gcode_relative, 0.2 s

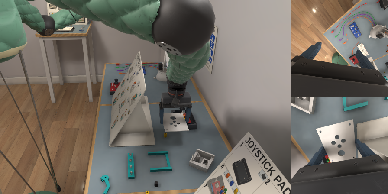R 542 -514 897, 0 0 -100, -77 64 0, 96. L 906 235 1119, 2 1 -100, 0 -100 -1, 110. Base. Camera -167 -1056 1503, 61 62 -49, 71 -70 0

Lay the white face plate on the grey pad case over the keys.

T1 G91 G1 X42.7 Y15.1 Z-0.3 A0.0 B0.0 C0.0 S89.7
T2 G91 G1 X-0.4 Y0.3 Z0.3
